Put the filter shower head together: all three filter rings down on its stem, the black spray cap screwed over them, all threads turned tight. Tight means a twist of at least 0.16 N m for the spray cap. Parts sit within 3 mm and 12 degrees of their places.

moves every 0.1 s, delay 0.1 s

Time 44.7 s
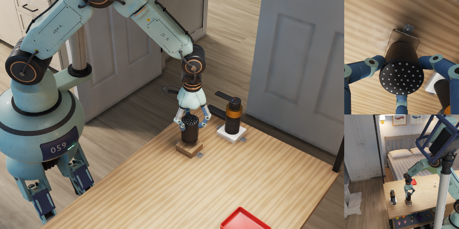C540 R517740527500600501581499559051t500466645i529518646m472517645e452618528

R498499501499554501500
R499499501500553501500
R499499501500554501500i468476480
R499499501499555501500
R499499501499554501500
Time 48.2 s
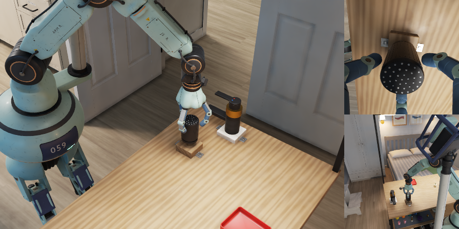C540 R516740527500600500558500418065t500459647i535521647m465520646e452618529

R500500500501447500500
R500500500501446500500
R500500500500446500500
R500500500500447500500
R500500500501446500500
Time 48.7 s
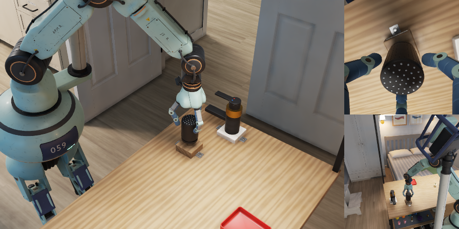C540 R516740527500600500600500505065t500459647i535521647m465520646e452618528

R500500500501445500500
R500500500500446500500
R500500500500446500500
R500500500501446500500
R500500500501446500500
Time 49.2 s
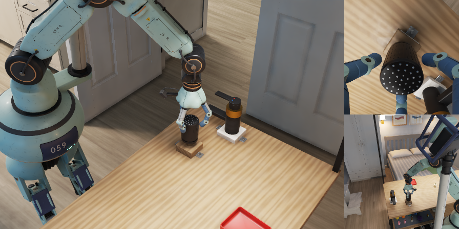C540 R516740527500600500547500588065t500459647i535521647m465520646e452618529

R500500500501446500500
R500500500501446500500
R500500500500446499500
R500500500500447499500
R500500500501446500500
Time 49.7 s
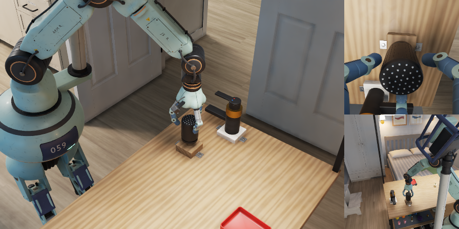C540 R516740527500600500449500586065t500459647i535521647m465520646e452618529

R500500500501446500500
R500500500500450500500
R500500500500470500500
R500500500500489500500
hold
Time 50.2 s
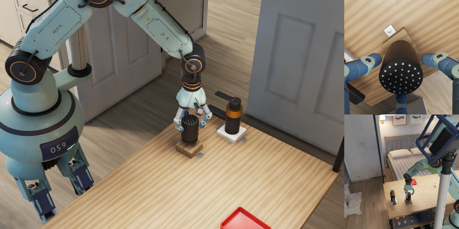C540 R516740527500600500403500525065t500459647i535521647m465520646e452618529

hold
R500500500500502500500t500505500i496497500m504498500
R500500500500504500500
R500500500500505500500t500505500i496497500
R500500500500509500500t500505500i495497500m504498500
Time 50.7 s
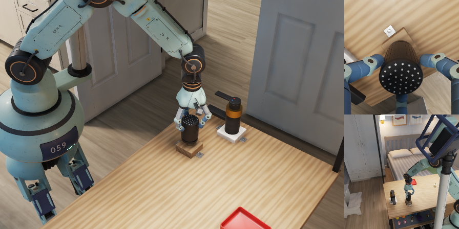C540 R516740527500600500404500528058t500463647i532519647m468519646e452618529

R500500500500526500500t500500499m501500500
R500500500500545500500t500512497i485492495m514491496
R500500500499553500500t500524491i471484486m528483487
R500500500499553500500t500533485i462478476m538477477
R500500500499553500500
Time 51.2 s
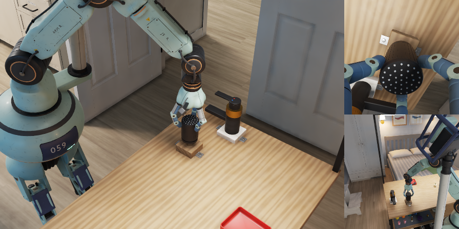C540 R516740527500600500444500583052t500466646i529517646m470518646e452618529

R500500500500553500500t500530487i463480478m536478479
R499499500500554500500t500529487i464480478m535478479
R499499500499555501500
R500499500499554501500
R500499500499553500500
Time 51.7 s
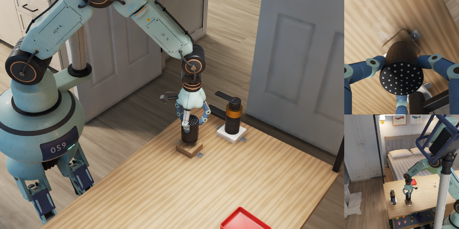C540 R516740527500600500541500591052t500467646i529516646m470518646e452618529

R500499500499554500500
R500499500500554500500
R499499500500554500500
R499499500499554501500
R500499500499555501500
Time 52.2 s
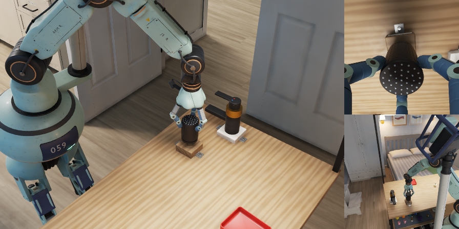C540 R516740527501600500599499513052t500467646i529517646m470518646e452618528

R499499500500553501500
R499499500500554500500
R499499500499555500500
R499499500499554501500i463481479
R499499500500554501500
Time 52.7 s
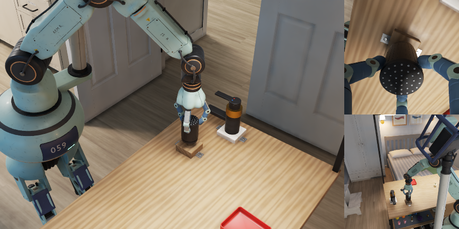C540 R516741527501600500563499422051t500467646i529516646m471518646e452618529

R499499500500554500500
R499499500500554500500
R499499500500554501500
R499499500500553501500
R499499500499554501500
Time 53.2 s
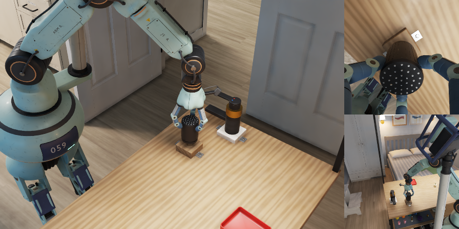C540 R516741527500600500466500406052t500467646i529517646m470517646e452619528

R499499500499554500500
R499499500500554500500
R499499500500550500500
R499499500500531501500
hold
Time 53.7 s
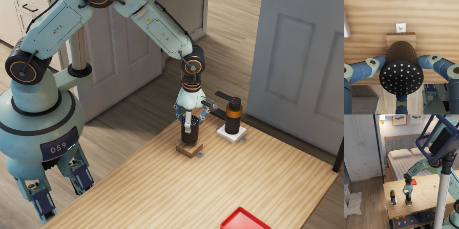C540 R516741527501600500404501473052t500467646i529517646m470517646e452618528

hold
R499499501500500500500
hold
hold
R499499500500498500500t500523492i471485486m529483486
R499499500500496500500t500508498i489494497m511494497
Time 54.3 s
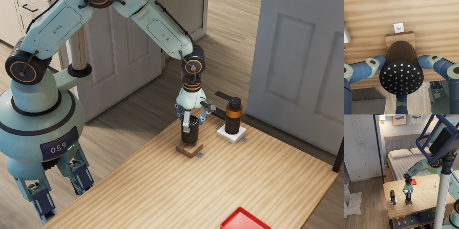C540 R516741527500600500403500477051t500467646i529517646m470517646e452619529

R499499501500495500500t500499500i501500500m500501500
R499499501500490500500t500497500i503501500m498502500
R500499500501473500500t500496500i504503500m496502500
R500500500501456501500m497502500
R500500500500448500500t500498500i502501500
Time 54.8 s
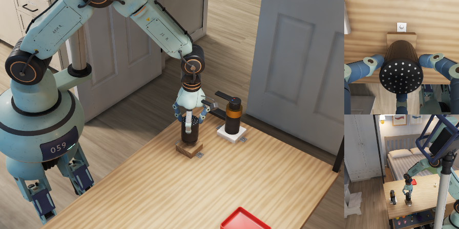C540 R516740527501600500410501456058t500463646i532518646m468519646e452618528

R500500500500445500500i502501500
R500500500501446500500t500499500m499501500
R500500500501447500500t500499500
R500500500501447500500t500499500i501501500
R500500500501446500500t500499500m499500500
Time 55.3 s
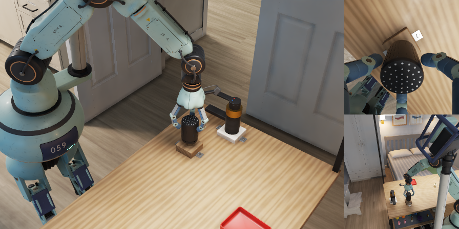C540 R516740527500600500489500401064t500460646i535520646m466520646e452618529

R500500500501446500500
R500500500501446500500
R500500500501446500500
R500500500501446499500
R500500500501446499500
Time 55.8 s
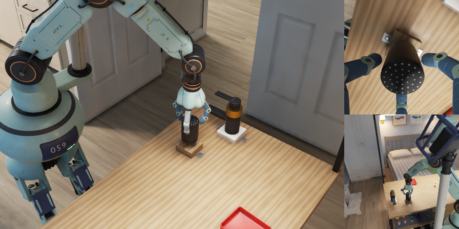C540 R516740527500600500580500439065t500460646i535520646m465520646e452619528

R500500500500446500500
R500500500500447500500
R500500500501446500500
R500500500501446500500
R500500500500446500500
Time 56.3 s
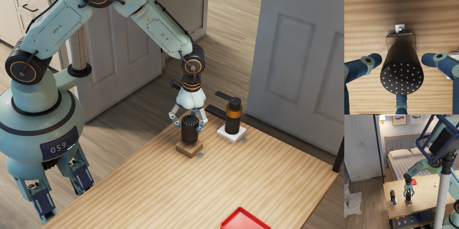C540 R516740527500600500593500536065t500460646i535520646m465520646e452618528

R500500500500446500500
R500500500501446500500
R500500500501446500500
R500500500500447500500
R500500500500446499500
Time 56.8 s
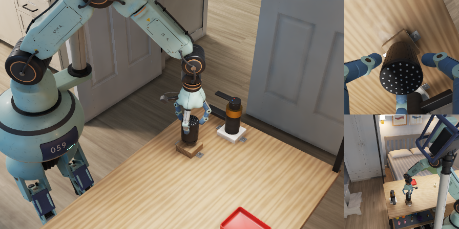C540 R516740527500600500518500598065t500460646i535520646m465520646e452619528

R500500500501446499500
R500500500501446500500
R500500500500446500500
R500500500500446500500
R500500500501450500500
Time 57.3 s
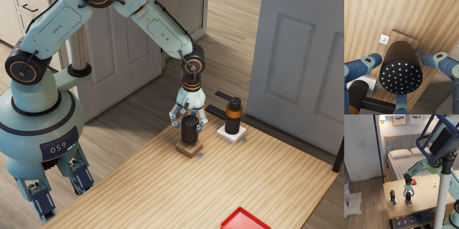C540 R516740527500600500425500566065t500460646i535520646m465520646e452618529

R500500500501468500500
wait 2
R500500500500500500500
hold
Rt500504500i496497500m504498500
R500500500500502500500
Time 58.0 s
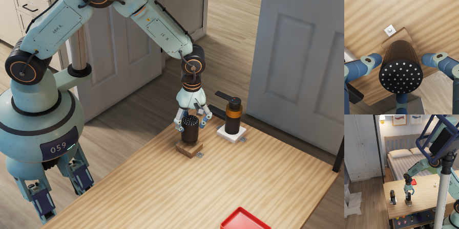C540 R516740527500600500403500524065t500460646i535520646m465520646e452618528

R500500500500504500500t500504500
R500500500500505500500t500501500i496498500m504498500
R500500500500509500500t500499500i496498500m504498500
R500500500499526500500
R500500500499544500500t500512497i486492495m513491495
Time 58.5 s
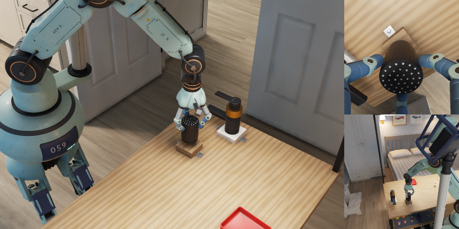C540 R516740527500600500405500533056t500462646i531517647m469518646e452618528

R500500500499552500500t500525492i472484487m528483487
R501500500499554500500t500533486i462479476m538477476
R501500500500554500500
R500500500500554500500
R500500500499554500500t500530487m535476478
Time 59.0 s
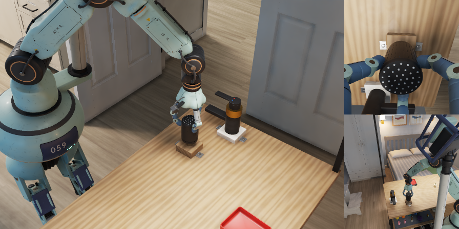C540 R516741527500600500470500596051t500466646i529515646m472519646e452619529

R500500500499554501500m536476477
R500500499500554501500
R500500499500553500500
R499499499499553500500
R499499499499554501500
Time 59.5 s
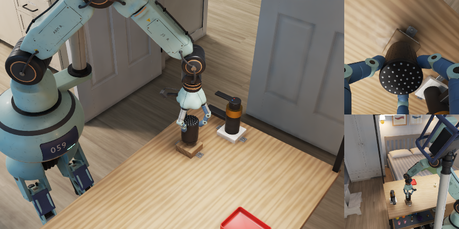C540 R516741527500600500566500575051t500466646i529516646m472519646e452619528

R499500499499554501500i462481477m535475477
R499500499499553500500
R499499500499554500500
R499499499500554501500
R499500499500554501500
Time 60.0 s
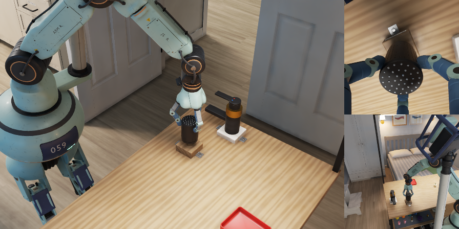C540 R516741527501600500598499483051t500466646i528516646m472519646e452619529

R498500500499553500500
R498499500499553500500
R498499500500554501500
R498499500500554501500
R498499500500554501500
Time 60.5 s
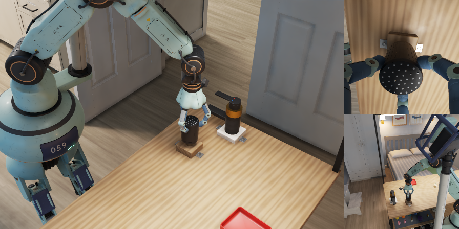C540 R517741527501600500537500407051t500466646i528516646m472519646e452619528

R498499500499554501500
R499499501499554501500
R499499501500554500500
R499499501500554500500
R499499501499554501500
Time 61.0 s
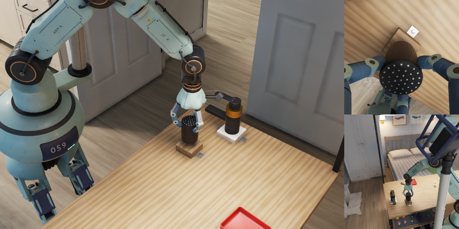C540 R516741527501600500439500421051t500466646i528516646m472519646e452619528

R499499501499550501500
R499499501500531500500
hold
R500499501500502500500
hold
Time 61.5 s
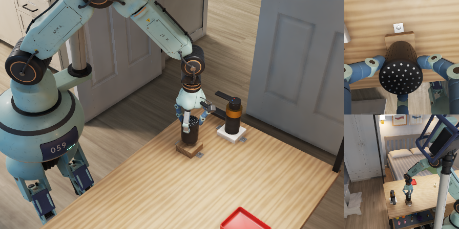C540 R516741527501600500403501477051t500466646i528516646m472518646e452619528

Ri462482477
Rt500523491i470486485m528481485
R500499501500498501500t500508498i489495497m511493497
R500499501500496501500t500499500i501500500m499500500
R499499501501494500500t500497500i503501500m498501500
R499500501501490500500t500495500i504502500m496502500
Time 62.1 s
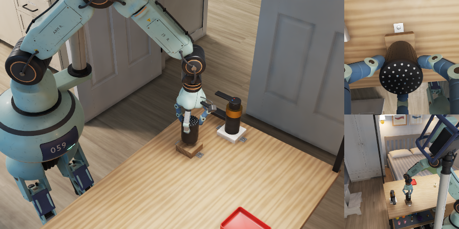C540 R516741527500600500403500474055t500464646i530517646m470519646e452619529

R500500500500475500500m497502500
R500500500500458500500
R500500500501450500500i502501500m498501500
R500500500501449500500i502501500m498500500
R500500500501449500500i502501500
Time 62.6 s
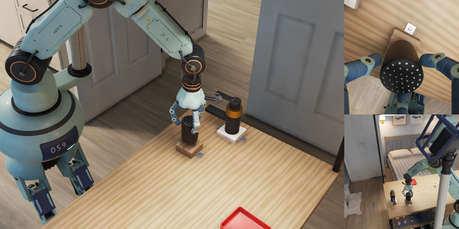C540 R516741527500600500439500421063t500460646i533519646m467521646e452619529

R500500500501448500500m498499500
R500500500501448499500
R500500500501448499500
R500500500500448500500
R500500500500448500500
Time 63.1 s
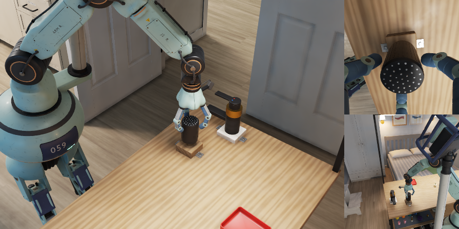C540 R516741527500600500532500405065t500460646i535520646m465520646e452619528

R500500500501448500500
R500500500501452500500t500499501
R500500500500470500500
hold
R500500500500499500500
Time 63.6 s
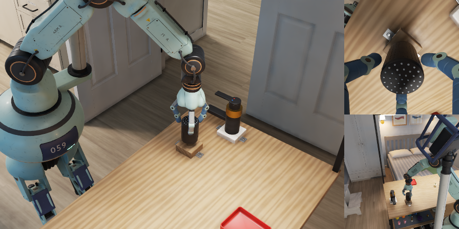C540 R516741527500600500588500453065t500459647i535520646m465520646e452619529

hold
Rt500505500i496498501m504498501
R500500500500502500500
R500500500500503500500t500505500i496498500m504498500
R500500500500505500500t500506500i495497500m505497500
R500500500500508500500t500504499i495497498m505497498
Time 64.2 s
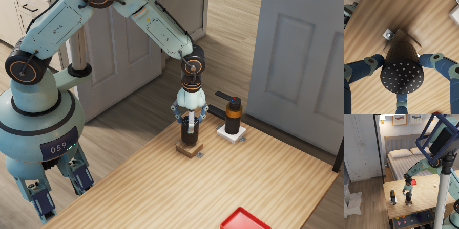C540 R516741527500600500587500451057t500464647i532518647m468519647e452619528

R500500500500519500500t500515495i480489492m520488492
R500500500500530500500t500526489i466482483m533481483
R500500500499534500500t500530486i462479478m537478478
R500500500499534500500t500529487i463480479m536478479
R500499500500535500500i464481480m535478480
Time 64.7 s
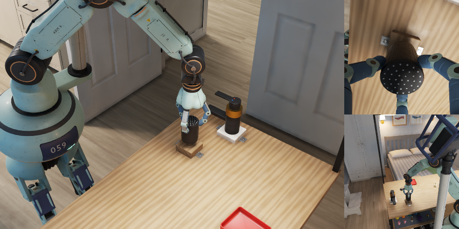C540 R516741527500600500555500417052t500467646i530516646m471518646e452619529

R500499499500535500500t500527488
R499499499500535500500i465481480m534478480
R499499500499536500500
R499499500499535501500
R499499499500534501500
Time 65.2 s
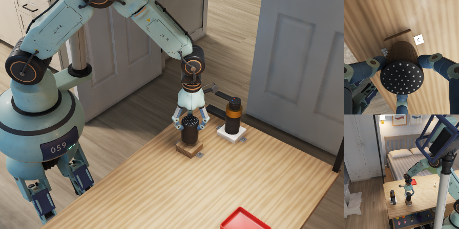C540 R516741527500600500492500400052t500467646i530516646m471518646e452619529

R499499499500531500500
R499499500499528500500
R499499500499523500500
R499499500500520500500
R499499500500518501500t500528488i463483480
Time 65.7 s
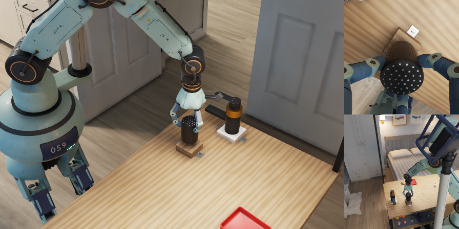C540 R516741527501600500443500418052t500467646i530515646m471518646e452619529

R499499499500517501500
R499499499499514500500
R499499500499511500500m532476480
R499499500500507500500
hold
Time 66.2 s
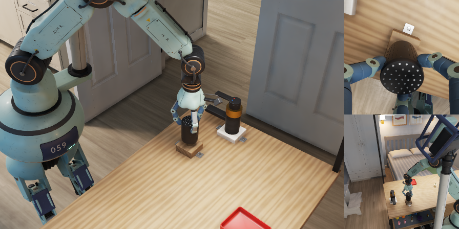C540 R516741527501600500424500435052t500467646i531515646m472519646e452619529

Rt500527488i462486480m531476481
hold
Rt500521492i470489487m525482487
R500499499500500501500t500507498i489496497m509493497
R500499499500499501500t500499500i501500500m499500500
R500499499500499500500t500497500i503501500m497501500
R500499500500499500500t500496500i504502500m496502500
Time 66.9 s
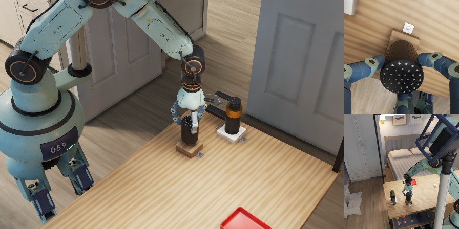C540 R516741527500600500425500434055t500464646i533515646m471519646e452619528

R500499500t500483500i514510500m485508500
R500497500t500478500i516512500m481509500
R499488500500502498500t500484500i512510500m485507500
R499479500500502495500
R496474500500496489500
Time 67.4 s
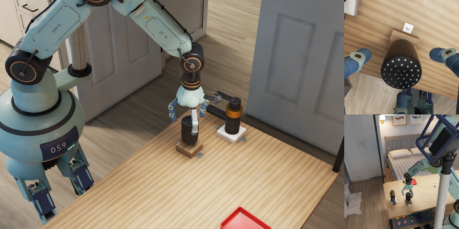C540 R516737527502600500424502435094t500444646i548526646m453528647e451617528

R494474500501489484500i501501500
R492478501500484481500
R491481500498483479500
R491483500496487479500
R492485501495492479500
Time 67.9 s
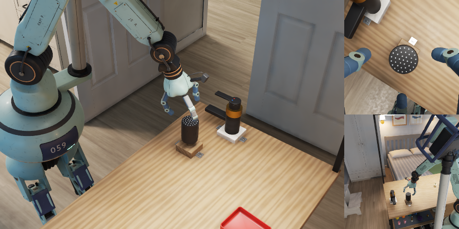C540 R513725527535594503446523419096t500444646i549527646m452528647e432604528

R492485502495497480500
R492484501496501480500
R493484501495501481500
R494484501493498484500
R495486500491497488500
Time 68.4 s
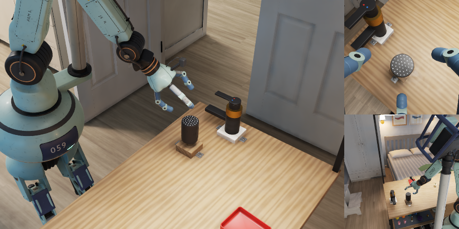C540 R510715528566575496459531414096t500444646i549527646m452528646e418598530

R497489500492496491500
R499494500495497495500
hold
hold
hold
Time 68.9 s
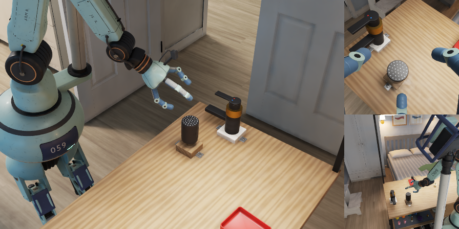C540 R509711528574566492467527410096t500444646i549527646m452528646e414596531

hold
hold
hold
hold
hold
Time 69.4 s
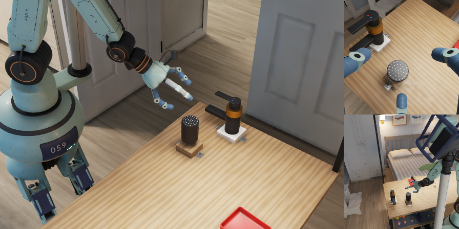C540 R509711528574567492467527410096t500444646i549527646m452528646e414596531

hold
hold
hold
hold
hold
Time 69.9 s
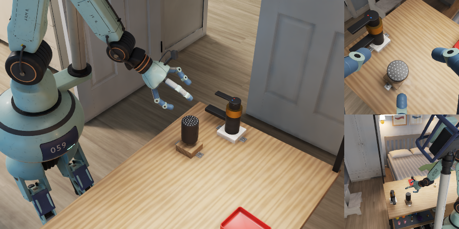C540 R509711528574567492466527410096t500444646i549527646m452528646e414596531

done
